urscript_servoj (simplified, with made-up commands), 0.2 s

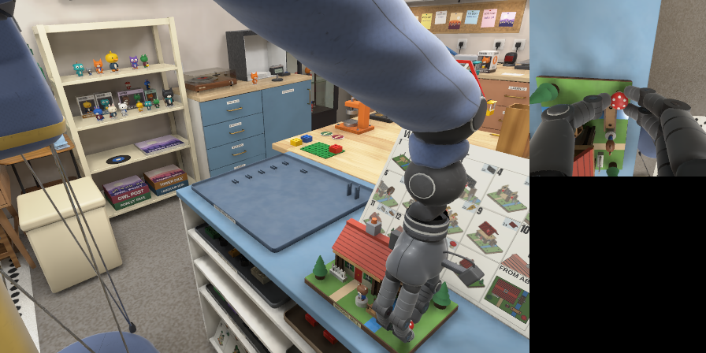R joints 64 96 -96 89 -60 3 -86, 397 -905 66, -4 1 -100, -98 18 4, 18, tips 0 -21 176, 15 19 178, -15 20 178. Torso joints 848. Camera -47 -1036 544, 63 64 -43, 69 -72 -7
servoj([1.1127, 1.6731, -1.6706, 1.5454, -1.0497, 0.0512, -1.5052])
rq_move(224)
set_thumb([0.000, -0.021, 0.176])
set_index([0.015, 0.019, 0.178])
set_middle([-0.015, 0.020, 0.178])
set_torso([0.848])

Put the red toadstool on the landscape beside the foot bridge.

servoj([1.1056, 1.6869, -1.6808, 1.5606, -1.0010, 0.0493, -1.5076])
rq_move(249)
set_thumb([0.000, -0.012, 0.173])
set_index([0.015, 0.012, 0.176])
set_middle([-0.015, 0.014, 0.175])
